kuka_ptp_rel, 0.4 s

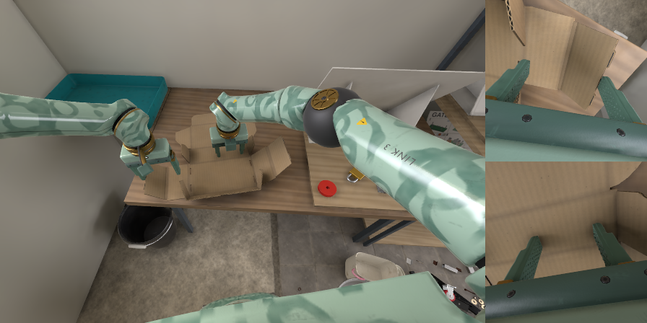R joints 86 -5 -124 39 -94 64 -152, 595 -35 16, 12 0 -99, 2 -100 0, 69. L joints 101 28 -127 86 -99 62 -141, 509 182 62, -1 -3 -100, -2 100 -3, 93. Torso joints 319. Base. Head -9 54. Camera 142 -10 585, 58 -9 -81, -15 -99 0

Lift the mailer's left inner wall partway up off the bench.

R: PTP_REL {A1 0.04, A2 -0.05, A3 -0.04, A4 0.07, A5 -0.05, A6 0.03, A7 0.12}
R: GRIP(69.9)
L: PTP_REL {A1 -4.02, A2 4.01, A3 0.75, A4 -2.28, A5 1.45, A6 -4.12, A7 -4.79}
L: GRIP(95.7)
